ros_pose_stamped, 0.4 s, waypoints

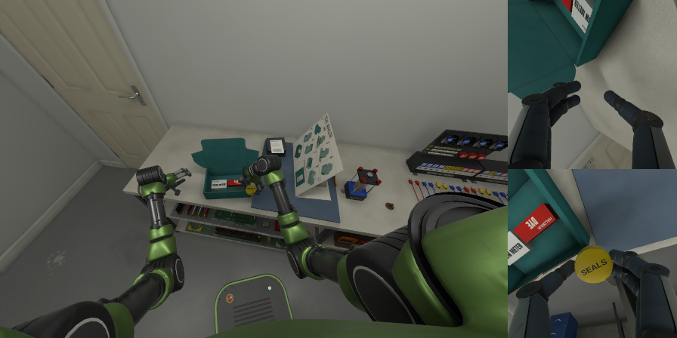R 543 -93 113, -2 5 -100, -59 -81 -2, 45, tips 0 -31 145, 12 32 147, -12 31 147. L 673 227 130, 61 -49 -63, -19 68 -71, 33, tips 0 26 146, 12 -25 147, -12 -25 146. Base. Head -12 52. Camera 107 -15 843, 60 -13 -79, -21 -98 0
right_pose: {position: {x: 0.5429, y: -0.0933, z: 0.1131}, orientation: {x: -0.951, y: 0.307, z: 0.017, w: 0.018}}
right_gripper: {position: 0.0455}
right_thumb: {thumb_x: 0.0000, thumb_y: -0.0310, thumb_z: 0.1449}
right_index: {index_x: 0.0115, index_y: 0.0318, index_z: 0.1467}
right_middle: {middle_x: -0.0115, middle_y: 0.0314, middle_z: 0.1468}
left_pose: {position: {x: 0.6728, y: 0.2267, z: 0.1300}, orientation: {x: -0.211, y: 0.878, z: -0.341, w: 0.263}}
left_gripper: {position: 0.0334}
left_thumb: {thumb_x: 0.0000, thumb_y: 0.0257, thumb_z: 0.1455}
left_index: {index_x: 0.0115, index_y: -0.0249, index_z: 0.1469}
left_middle: {middle_x: -0.0115, middle_y: -0.0247, middle_z: 0.1464}
base: {forward: 0.0000, left: 0.0000, turn_left: 0.000}
head: {pan: -0.208, tilt: 0.906}

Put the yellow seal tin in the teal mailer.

right_pose: {position: {x: 0.6120, y: -0.0032, z: 0.0989}, orientation: {x: -0.998, y: 0.069, z: 0.001, w: -0.002}}
right_gripper: {position: 0.0309}
right_thumb: {thumb_x: 0.0000, thumb_y: -0.0224, thumb_z: 0.1435}
right_index: {index_x: 0.0115, index_y: 0.0240, index_z: 0.1453}
right_middle: {middle_x: -0.0115, middle_y: 0.0237, middle_z: 0.1456}
left_pose: {position: {x: 0.6727, y: 0.2271, z: 0.1299}, orientation: {x: -0.210, y: 0.878, z: -0.341, w: 0.263}}
left_gripper: {position: 0.0336}
left_thumb: {thumb_x: 0.0000, thumb_y: 0.0255, thumb_z: 0.1456}
left_index: {index_x: 0.0115, index_y: -0.0252, index_z: 0.1469}
left_middle: {middle_x: -0.0115, middle_y: -0.0245, middle_z: 0.1460}
base: {forward: 0.0000, left: 0.0002, turn_left: -0.001}
head: {pan: -0.206, tilt: 0.907}
